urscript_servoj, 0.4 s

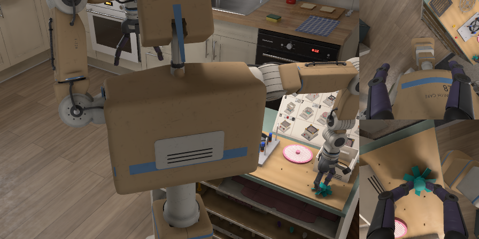R joints 45 94 -123 98 -12 -5 -25, 55 -579 38, 0 0 -100, -40 92 0, 23, tips 0 -19 146, 0 21 147. L joints 158 2 -109 93 -70 67 -89, 275 72 559, 0 0 -100, 0 -100 0, 126, tips 0 75 146, 0 -74 147. Torso joints 702. Base. Camera -952 204 1148, 81 -18 -56, -23 -97 -2
servoj([0.7932, 1.6377, -2.1514, 1.7124, -0.2158, -0.0902, -0.4318]) # right
rq_move(209) # right
set_thumb([0.000, -0.019, 0.146]) # right
set_index([0.000, 0.021, 0.147]) # right
servoj([2.7551, 0.0373, -1.8969, 1.6183, -1.2262, 1.1694, -1.5504]) # left
rq_move(0) # left
set_thumb([0.000, 0.075, 0.146]) # left
set_index([0.000, -0.074, 0.147]) # left
set_torso([0.702])
set_base([0.000, 0.000, 0.0000])

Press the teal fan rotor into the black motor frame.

servoj([0.8255, 1.7247, -2.0653, 1.7993, -0.3385, -0.1105, -0.4523]) # right
rq_move(238) # right
set_thumb([0.000, -0.009, 0.142]) # right
set_index([0.000, 0.006, 0.142]) # right
set_base([0.000, 0.000, -0.0001])
